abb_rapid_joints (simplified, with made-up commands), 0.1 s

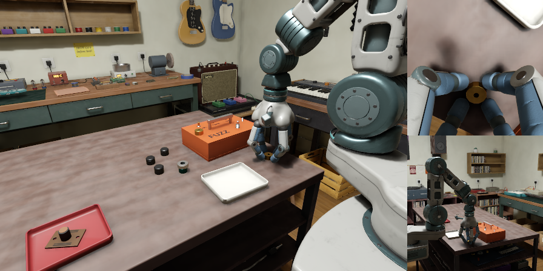R joints 29 -29 -5 147 0 38 15, 423 -76 898, 0 1 -100, 97 -24 0, 31, tips 0 -24 158, 25 0 157, 0 25 157, -25 0 157. Torso joints 584. Base. Camera 29 404 1222, 77 -50 -41, -55 -83 -3
MoveAbsJ [28.6,-28.9,-4.9,146.8,-0.4,38.3,14.7], v10, fine, tool0;
g_MoveTo 30.5;
Set_thumb [0.0,-24.3,157.7];
Set_index [25.0,0.0,157.5];
Set_middle [0.0,25.3,157.2];
Set_ring [-24.8,0.0,157.4];
Set_torso [584.3];
Set_base [0.0,0.0,0.0];

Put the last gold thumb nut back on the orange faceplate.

MoveAbsJ [28.6,-28.9,-4.9,146.9,-0.5,38.0,14.6], v10, fine, tool0;
g_MoveTo 22.6;
Set_thumb [0.0,-19.3,157.7];
Set_index [20.0,0.0,157.5];
Set_middle [0.0,21.3,157.2];
Set_ring [-19.8,0.0,157.4];
